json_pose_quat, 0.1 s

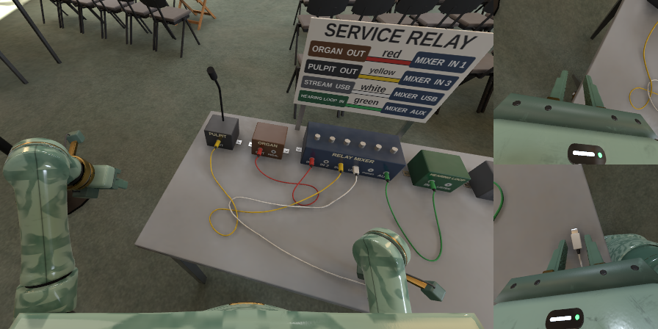R 193 -332 25, -16 -40 -90, -93 37 0, 33. L 418 352 145, 39 -1 -92, -1 -100 1, 31. Base. Head 0 52. Camera 118 0 618, 61 0 -79, 0 -100 0
{"right": {"position": [0.193, -0.332, 0.025], "rotation": [0.183, 0.547, -0.807, 0.125], "gripper": 0.033}, "left": {"position": [0.418, 0.352, 0.145], "rotation": [0.006, 0.980, -0.004, 0.198], "gripper": 0.031}, "base": [0.000, 0.000, 0.000], "head": [0.000, 0.909]}

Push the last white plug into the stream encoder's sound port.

{"right": {"position": [0.193, -0.332, 0.018], "rotation": [0.183, 0.548, -0.807, 0.125]}}
